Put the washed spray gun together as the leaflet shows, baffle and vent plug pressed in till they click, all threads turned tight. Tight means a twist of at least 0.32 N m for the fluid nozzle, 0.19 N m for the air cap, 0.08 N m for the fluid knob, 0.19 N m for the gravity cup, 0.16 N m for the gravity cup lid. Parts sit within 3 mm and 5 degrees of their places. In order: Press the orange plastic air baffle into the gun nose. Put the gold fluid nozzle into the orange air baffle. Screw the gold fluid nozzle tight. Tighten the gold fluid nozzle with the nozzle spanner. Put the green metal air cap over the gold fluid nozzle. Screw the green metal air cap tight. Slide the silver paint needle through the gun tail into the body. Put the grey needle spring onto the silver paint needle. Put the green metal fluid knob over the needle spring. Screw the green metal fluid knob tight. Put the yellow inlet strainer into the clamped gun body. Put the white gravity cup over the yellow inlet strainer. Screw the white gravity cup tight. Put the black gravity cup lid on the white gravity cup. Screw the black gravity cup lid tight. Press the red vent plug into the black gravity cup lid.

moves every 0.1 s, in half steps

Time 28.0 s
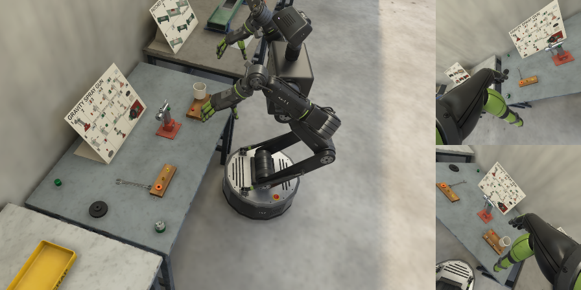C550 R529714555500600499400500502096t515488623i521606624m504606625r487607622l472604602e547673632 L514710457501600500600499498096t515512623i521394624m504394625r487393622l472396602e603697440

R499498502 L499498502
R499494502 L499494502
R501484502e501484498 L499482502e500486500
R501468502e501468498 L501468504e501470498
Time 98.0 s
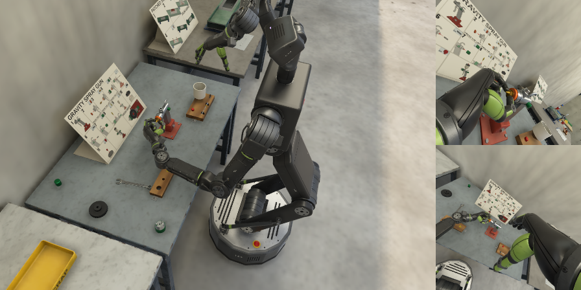C550 R506686501500600500405500531096t515488623i521606624m504606625r487607622l472604602e546645569 L446780516529502596595512471004t519467606i518441606m506455563r490457556l478458551e522781429

hold
hold
Lt498491495
L501494502499500496500t499496498i501504498
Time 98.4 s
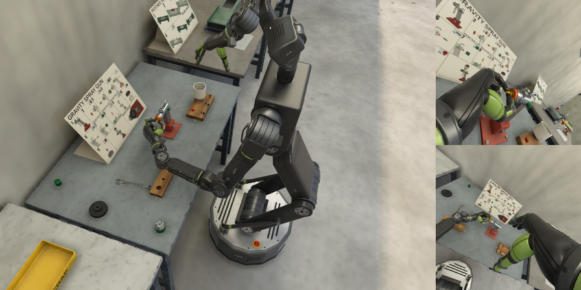C550 R506686501500600500405500531096t515488623i521606624m504606625r487607622l472604602e546645569 L446780516529502596595514471004t518467606i518441606m506455563r490457556l478458551e522781430

L501494502493498473500t500501500i500499500e486488461
L503494503487498450500t500503500i499497500
L503494503484498439500t501504500i499496500
L504496501483498437500
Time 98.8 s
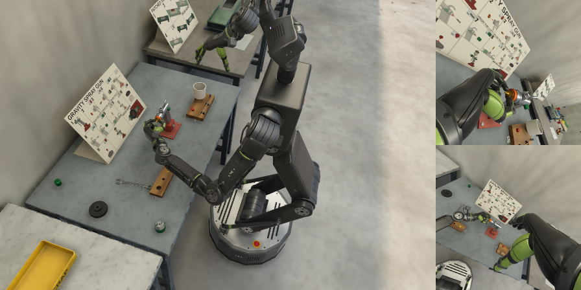C550 R506686501499600500405500531096t515488623i521606624m504606625r487607622l472604602e546645569 L446780516529501596593476472009t518470606i518438606m506455563r490457556l478458551e516776418

L504496501483498437500
L504496501483498437500
L504496501480498432500
L506496502476498416500t501502501
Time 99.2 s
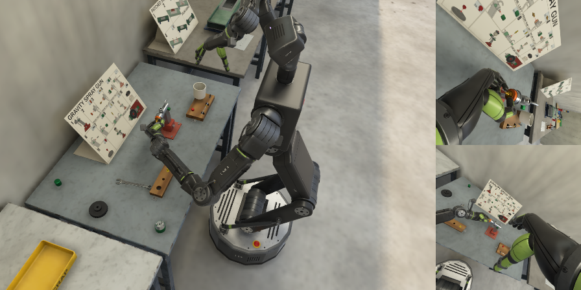C550 R506686501500600500405500531096t515488623i521606624m504606625r487607622l472604602e546645569 L447780516528501596570431481010t518471606i518437606m506455563r490457556l478458551e505765409

L504496501472498402500
L504496501470498395500
L503494503470498394500t499500500i500499501m500502511r500503510l501503509
L503492503471498392500t499495498i500502500m500502510r500503509l501503508
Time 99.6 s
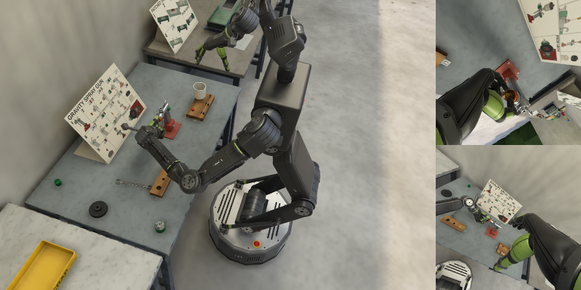C550 R506686501499600500405500531096t515488623i521606624m504606625r487607622l472604602e546645569 L447780516527502596511401499011t518472606i518437606m506456566r490458558l478459553e493756416

L503492503470500394500t500492497i501506498m500500504r500501504l501501503
L503492503474500403500t501488495i502509496m500500497r500500497l501500497
L503496503478500412500t501488495i501508496r500500497l501500497
L504498501492500464500t502488495i501508497m500500497r500500497l500500498e483480537
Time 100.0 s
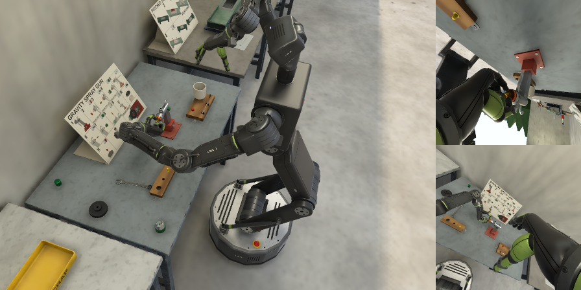C550 R506686501499600500405500531096t515488623i521606624m504606625r487607622l472604602e546645569 L447779516528503596440422520004t515468605i519441605m506457568r490460561l479461555e483748433

L506500502511502534500m500500497r500500497l500500498
L506502502523502579500t504488495i502509497m500500497l500499498
L505504504528502598500i502509496m500500497r500499497l500499498
L503504503530502605500
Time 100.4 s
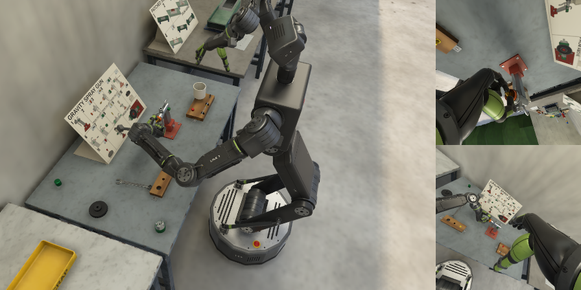C550 R506686500499600500405500531096t515488623i521606624m504606625r487607622l472604602e546645569 L447779515528503596494400505004t520468607i519441607m506457565r490459558l479460552e488752421

L503504505531504607500
L503504505531504607500t497488493m500499499r499499499l500499499e561544449
L505504506531504607500
L507504504529502602500
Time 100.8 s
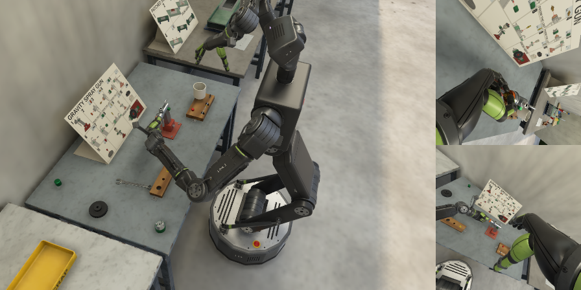C550 R506686501500600500405500531096t515488623i521606624m504606625r487607622l472604602e546645569 L446779516529501596566427481002t523466605i519442606m506456563r490458557l478459551e500761410

L510506501524500584500m500499499r500498499l500499499
L508508500521500573500t494491495i501508495
L506508502518502566500t495489495i501510495e561560543
L506512500517500563500i501509496e572570573
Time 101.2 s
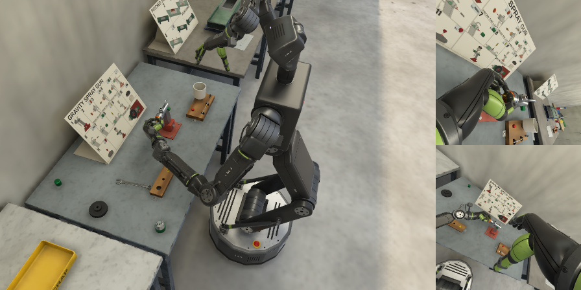C550 R506686501499600500405500531096t515488623i521606624m504606625r487607622l472604602e546645569 L446778516529502596593475472000t523462604i519444605m506455563r490457556l478458551e511772413

L504516499519498564500e570562589
L504516499519498564500t497491495i502509496e553544590
L504516499512498545500t496491495i502510496
L504514499505498518500
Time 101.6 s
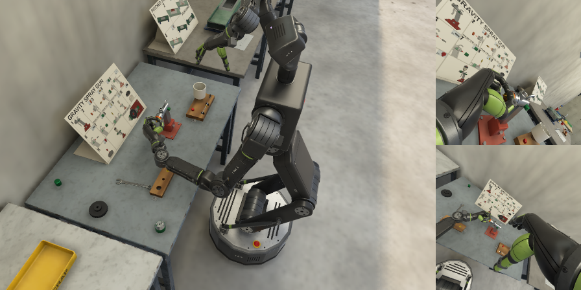C550 R506686501499600500405500531096t515488623i521606624m504606625r487607622l472604602e546645569 L446778516528502596595514472000t525459605i520445606m506455563r490457556l478458551e521781429

hold
L504514499500500500500t495491495i501511495
hold
hold
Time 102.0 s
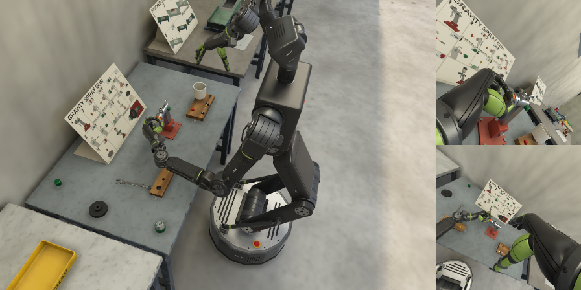C550 R506686501499600500405500531096t515488623i521606624m504606625r487607622l472604602e546645569 L446777516529501596595516472000t524457604i519445607m506455562r490457556l478458551e521781430

L506516500
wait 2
Lt496495497i502508496m500500502r500501501l500501501
Lt495501499i501503498m500502504r500502503l501502504
Lt494506502i499498501m500502510r500504506l500501505
Lt494507502i499497501m500501509r500501505l501501505
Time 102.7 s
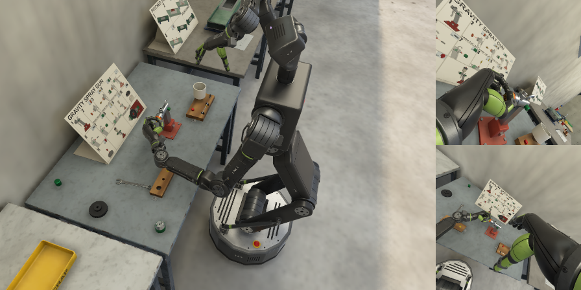C550 R506686501499600500405500531096t515488623i521606624m504606625r487607622l472604602e546645569 L446778516529502596595515472000t524458604i520445607m506457568r490459559l478460554e521781430

Lt493507503i499497502r500500504
Lt492509503i499496502r500500502l500500502
Lt490511502i498494501m500500501r500500502l500500502
Lt489510502i498494501r500500502
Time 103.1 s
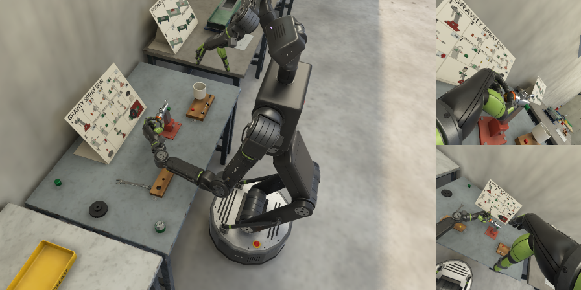C550 R506686501499600500405500531096t515488623i521606624m504606625r487607622l472604602e546645569 L446778516529502596595515471000t522463605i518442608m506457574r490460563l478460558e521781430

Lt489508502r500500502
Lt491504500i499500500r500500502
Lt500499500i500502500l501501501
Lt504499499i500502499
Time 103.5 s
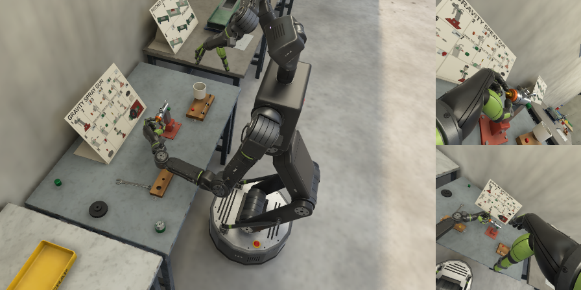C550 R506686501500600500405500531096t515488623i521606624m504606625r487607622l472604602e546645569 L446780516529502596595515471008t512470606i518439608m506457574r490460566l478460559e522781430

Lt505493498i501506497m500500498r500500498l500500499
Lt504488495i502511494m500500497r500500497l500500497
Lt503488495i502511494m500500497r500500497l501500497
Lt503490496i502510495m500500498r500500498l501500498
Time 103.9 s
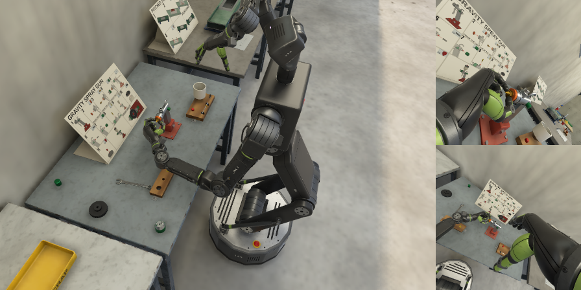C550 R506686501499600500405500531096t515488623i521606624m504606625r487607622l472604602e546645569 L446780516529502596595515472004t516468606i518439608m507457572r490460564l479461557e522781430

Lt501496498i501505498m500500499r500499500l500499500
Lt500500499i500501500m500500502r500500502l499500501
Lt500503501i500498500m500500502
Lt500504500i500497500l500500501
Lt500502500
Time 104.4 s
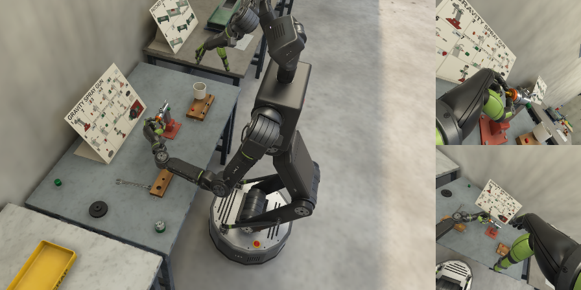C550 R506686501499600500405500531096t515488623i521606624m504606625r487607622l472604602e546645569 L446780516528501596595515472008t516471606i518438608m507457572r490460565l478460558e522781430

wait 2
Lt500501500i499498500
L501498498
L499498496i499498500
L498498487i500498500m500500501l500500501
